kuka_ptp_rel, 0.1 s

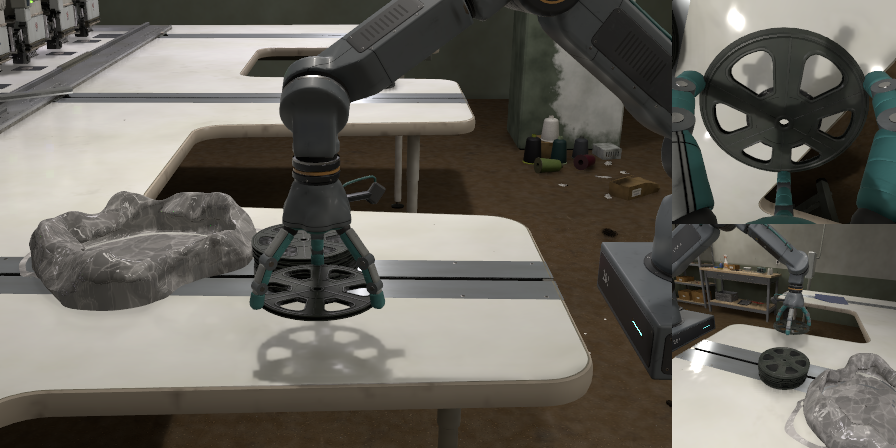R joints -16 44 80 -18 66 -95, 619 161 83, 0 0 -100, -6 100 0, 142, tips 0 -87 143, 75 44 143, -76 44 143. Torso joints 476. Camera 551 1206 552, 4 -94 -34, -100 -4 -1

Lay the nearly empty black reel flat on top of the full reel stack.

PTP_REL {A1 2.31, A2 -0.32, A3 0.23, A4 0.02, A5 0.12, A6 -0.98}
